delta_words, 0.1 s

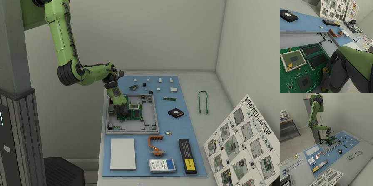R -62 964 1478, -1 100 3, 55 3 -84, 6, tips 17 32 107, 18 62 108, 6 45 64, -10 42 58. Base. Camera 978, 2 49 87, 100 -4 0

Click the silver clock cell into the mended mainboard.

R down 1 open 4t500497500i500503500m500500500r500500500 B500500500
